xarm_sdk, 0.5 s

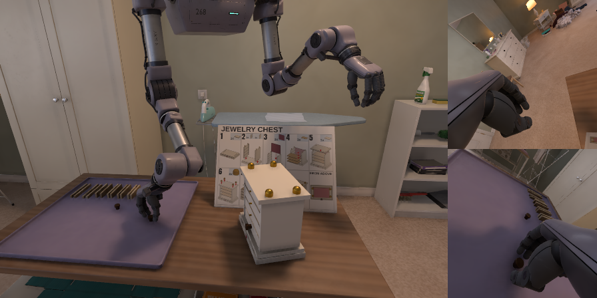R 222 -328 848, 0 0 -100, -89 -46 0, 30, tips 15 24 124, 23 70 125, 5 69 125, -11 40 66, -27 38 59. L 447 298 1190, 10 6 -99, -99 7 -10, 12, tips 15 -33 125, 22 -60 125, 5 -61 125, -12 -61 122, -31 -62 110. Base. Camera 953 -409 1329, -85 40 -35, 44 90 -2
right.set_servo_cartesian([222.4, -328.0, 848.1, 179.9, 0.0, -62.8])
right.set_gripper_position(268)
right.move_thumb(14.9, 24.2, 124.4)
right.move_index(22.5, 69.6, 125.2)
right.move_middle(5.0, 69.4, 125.4)
right.move_ring(-11.3, 40.0, 65.8)
right.move_little(-27.0, 37.6, 59.2)
left.set_servo_cartesian([446.9, 298.3, 1189.5, -174.4, 3.9, -93.9])
left.set_gripper_position(107)
left.move_thumb(14.7, -33.3, 124.5)
left.move_index(21.6, -60.0, 125.2)
left.move_middle(5.0, -60.7, 124.9)
left.move_ring(-12.0, -60.8, 121.9)
left.move_little(-31.1, -61.6, 109.7)
base.move(0.0, 0.0, 0.0)

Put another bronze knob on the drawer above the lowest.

right.set_servo_cartesian([222.2, -327.9, 848.1, 180.0, 0.0, -62.8])
right.set_gripper_position(130)
right.move_thumb(14.9, 32.0, 124.4)
right.move_index(22.1, 60.8, 125.3)
right.move_middle(5.0, 60.3, 125.5)
right.move_ring(-11.3, 40.1, 66.3)
right.move_little(-27.1, 37.6, 59.7)
left.set_gripper_position(109)
left.move_thumb(14.8, -33.4, 124.5)
left.move_index(21.2, -60.1, 125.2)
left.move_middle(5.0, -60.2, 124.8)
left.move_ring(-11.5, -60.9, 121.9)
left.move_little(-31.3, -61.6, 109.7)
base.move(0.0, -0.1, 0.0)
